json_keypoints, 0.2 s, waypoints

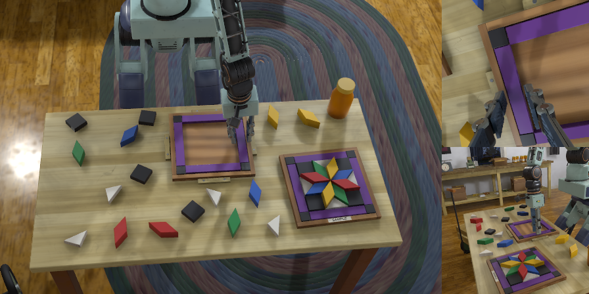R 400 195 43, 0 10 -100, 0 -100 -10, 32. Base. Camera 1348 -12 1334, -57 9 -81, 10 99 4
{"arm": {"points": [400.6, 182.9, 162.9, 400.4, 220.7, 46.0, 400.5, 168.9, 40.9]}, "base": [0.0, 0.0, 0.000]}

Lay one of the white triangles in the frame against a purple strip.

{"arm": {"points": [421.1, 188.1, 181.1, 420.9, 225.0, 64.1, 419.8, 173.1, 59.3]}, "base": [-0.2, 0.1, 0.000]}
